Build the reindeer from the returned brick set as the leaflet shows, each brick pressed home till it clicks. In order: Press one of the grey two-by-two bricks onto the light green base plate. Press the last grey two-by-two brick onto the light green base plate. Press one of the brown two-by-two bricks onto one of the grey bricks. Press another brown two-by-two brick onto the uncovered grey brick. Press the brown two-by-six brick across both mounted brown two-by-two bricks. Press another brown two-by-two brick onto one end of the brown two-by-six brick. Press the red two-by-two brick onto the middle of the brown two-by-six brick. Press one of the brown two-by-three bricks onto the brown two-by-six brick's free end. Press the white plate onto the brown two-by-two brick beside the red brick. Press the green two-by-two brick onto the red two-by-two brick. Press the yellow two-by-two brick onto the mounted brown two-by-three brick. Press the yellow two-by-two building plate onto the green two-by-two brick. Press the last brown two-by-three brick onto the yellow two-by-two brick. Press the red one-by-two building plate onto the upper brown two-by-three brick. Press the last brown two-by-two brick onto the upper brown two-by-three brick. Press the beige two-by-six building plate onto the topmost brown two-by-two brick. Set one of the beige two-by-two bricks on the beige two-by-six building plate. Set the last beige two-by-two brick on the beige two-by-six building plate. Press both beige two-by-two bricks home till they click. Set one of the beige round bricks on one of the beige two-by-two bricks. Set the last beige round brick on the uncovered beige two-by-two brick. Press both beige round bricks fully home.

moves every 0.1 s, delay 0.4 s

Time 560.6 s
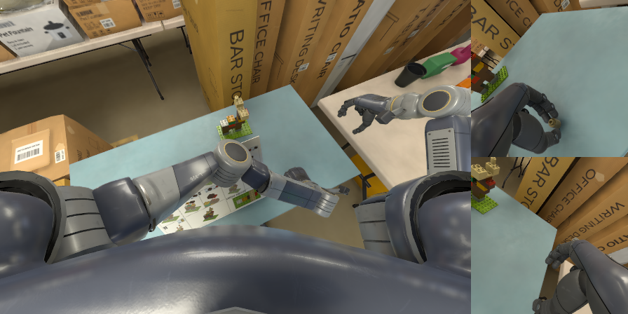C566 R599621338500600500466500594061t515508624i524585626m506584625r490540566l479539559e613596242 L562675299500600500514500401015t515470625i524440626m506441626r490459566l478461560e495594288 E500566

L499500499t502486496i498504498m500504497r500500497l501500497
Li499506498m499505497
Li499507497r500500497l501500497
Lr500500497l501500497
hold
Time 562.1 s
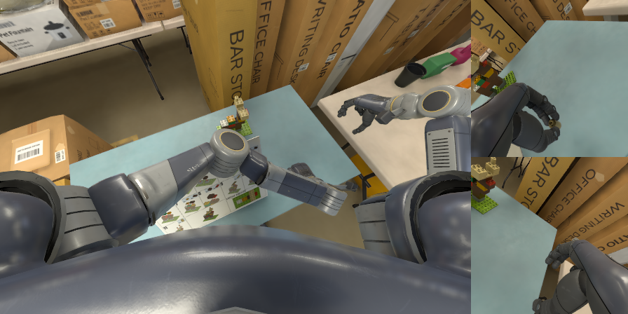C566 R599621338500600500466500594061t515508624i524585626m506584625r490540566l479539559e613596242 L562662299500600500514500401007t515467624i525445625m506445625r490459557l479460552e493589294 E500566

L470476531500497500500r499498499l500499500e471490522
L469479532500497500500e469491520
L469480533500497500500e469491517
L469480533500497500500e469491515
L469481533500497500500e469490513
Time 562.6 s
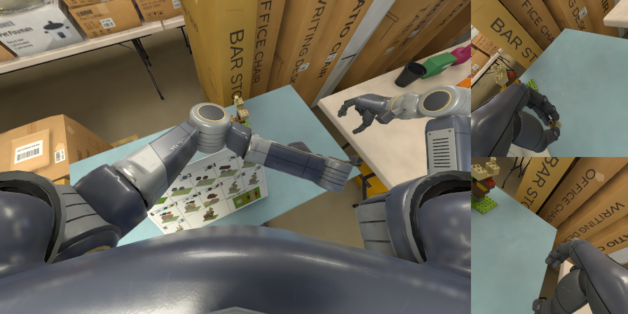C566 R599621338500600500466500594061t515508624i524585626m506584625r490540566l479539559e613596242 L552641311500600500520500402007t515467624i524445625m506445625r490458556l478459551e482582306 E500566

L469483533500497500500e469490511
L468483534500497500500
L467485534500497501500
L468486534501497501500
L468488534501497500500e472490504
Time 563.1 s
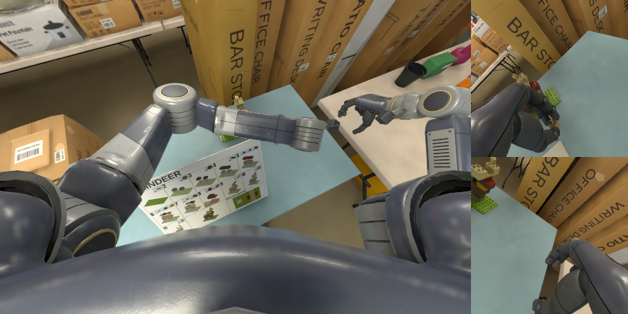C566 R599621338500600500466500594061t515508624i524585626m506584625r490540566l479539559e614596242 L535630330500600500526500403007t515467624i524445625m506445625r490457556l478458551e464577316 E500566

L468492534500497500500
L472502529500498500500
L479512521501498500500
L488517511
L496516502
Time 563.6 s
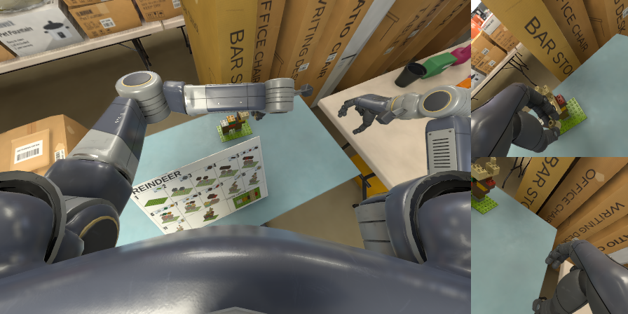C566 R599621338500600500466500594061t515508624i524585626m506584625r490540566l479539559e614596242 L519623347500600500530500405007t515467624i524445625m506445625r490457556l478458551e447572319 E500566

L499509499500500500500
hold
hold
hold
L499501497501500501500
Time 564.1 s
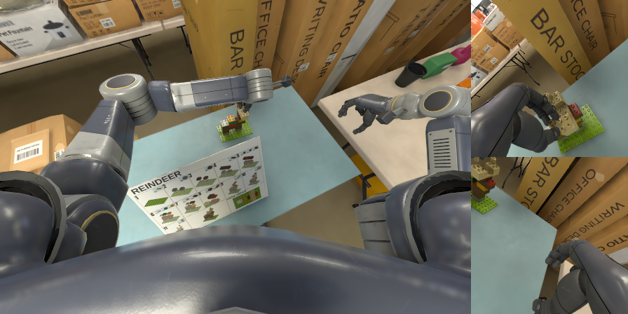C566 R600621338500600500466500594061t515508624i524585626m506584625r490540566l479539559e614596242 L508627359500600500534500406007t515467624i524445625m506445625r490457556l478458551e440574318 E500566

L500503496503500503500
L500505497
L499506498
L499505499e502499500
L499503499
L499501498
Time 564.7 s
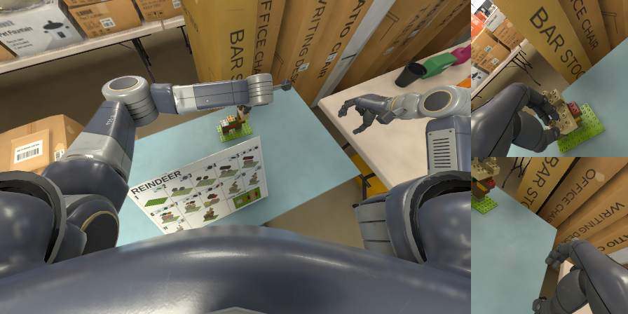C566 R600621338500600500466500594061t515508624i524585626m506584625r490540566l479539559e614596242 L508630359498600502534503406007t515467624i524445625m506445625r490457556l478458551e441575318 E500566

L499502498t500489497i498508498m501504499
hold
hold
hold
L498498499500499500500
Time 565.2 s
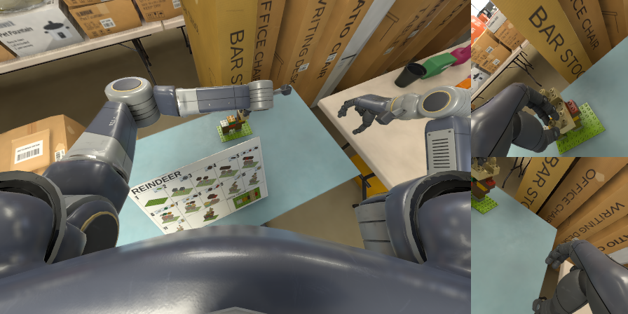C566 R599621338500600500466500594061t515508624i524585626m506584625r490540566l479539559e614596242 L508633359497600503534503406007t515467624i524445625m506445625r490457556l478458551e441576318 E500566

L498496500
Lt502488497
L499499499
L499501499
L499502499
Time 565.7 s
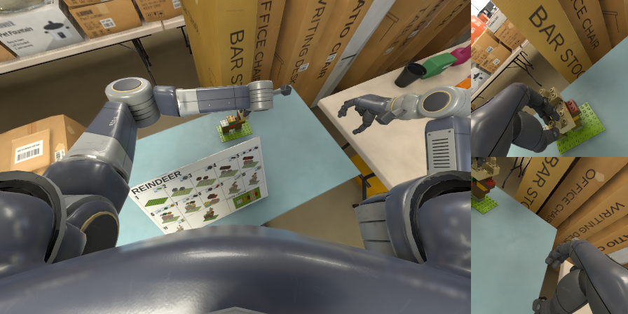C566 R600621338500600500466500594061t515508624i524585626m506584625r490540566l479539559e614596242 L508633359497600503534503406008t514467624i525446626m507444626r490457556l478458551e441576318 E500566

hold
L498501498
Lt503488497i497507497
hold
hold
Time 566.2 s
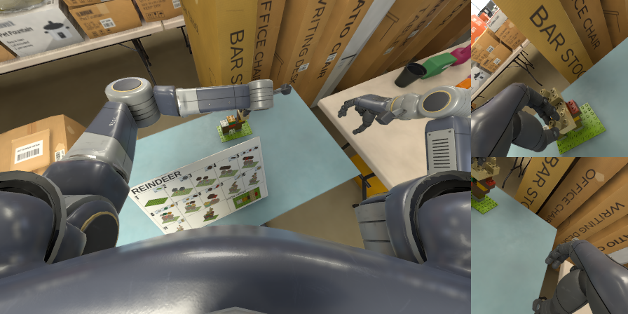C566 R599621338500600500466500594061t515508624i524585626m506584625r490540566l479539559e614596242 L508632359497600503534504406007t514467624i525446626m507444626r490457556l478458551e441576318 E500566

L499500499
hold
hold
L499501499
L499503500
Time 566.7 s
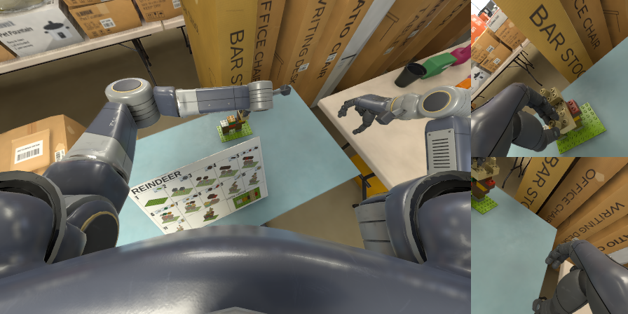C566 R599621338500600500466500594061t515508624i524585626m506584625r490540566l479539559e614596242 L508633359497600503534504406008t515467624i523445626m507444626r490457556l478458551e441576318 E500566

L499503500
L499502499
hold
hold
hold
